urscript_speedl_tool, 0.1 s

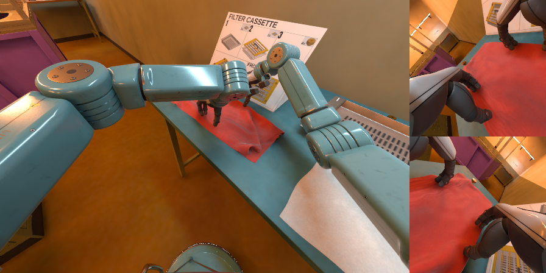R 142 351 500, -1 100 1, -74 -1 67, 58, tips 15 10 124, 21 83 125, 4 83 125. L 19 351 390, 0 100 1, 54 1 -84, 58, tips 15 -10 124, 21 -83 125, 4 -83 125. Base. Head 0 50. Camera 378, 0 77 64, 100 0 0

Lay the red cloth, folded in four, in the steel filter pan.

speedl(in_tool([0.000, 0.000, 0.036, 0.00, 0.00, 0.00]), a=5) # right
rq_move(100) # right
set_thumb([0.000, 0.000, 0.000]) # right
set_index([0.000, 0.000, 0.000]) # right
set_middle([0.000, 0.000, 0.000]) # right
speedl(in_tool([-0.001, -0.005, 0.034, 0.00, 0.00, 0.00]), a=5) # left
rq_move(101) # left
set_thumb([0.000, 0.000, 0.000]) # left
set_index([0.000, 0.000, 0.000]) # left
set_middle([0.000, 0.000, 0.000]) # left
set_base([0.000, 0.000, 0.00])
set_head([0.00, 0.00])
